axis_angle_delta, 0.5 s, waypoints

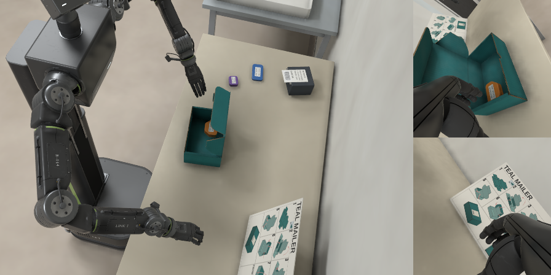R 520 -359 972, 14 -3 -99, 94 33 12, 62, tips 12 2 105, 18 77 105, 3 77 105, -10 77 102, -23 75 92. L 376 299 961, 19 19 -96, -52 85 7, 81, tips 12 9 104, 18 -87 105, 3 -88 106, -11 -88 102, -23 -85 87. Base. Camera 620 -837 2373, -8 53 -84, 97 23 6

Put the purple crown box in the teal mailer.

right position: 0.0 0.0 0.1; rotation: 0.47 0.87 -0.12 0.3; gripper: 6.3; thumb: 0.0 -0.1 0.0; index: 0.0 0.0 0.0; middle: 0.0 0.0 0.0; ring: 0.0 0.0 0.0; little: -0.1 0.3 -0.1
left position: 0.0 0.1 -0.1; thumb: 0.0 0.0 0.1; index: 0.0 0.0 0.0; middle: 0.0 0.0 0.0; ring: 0.0 0.0 0.0; little: 0.0 -0.1 0.0
base: 6.9 9.4 -0.4
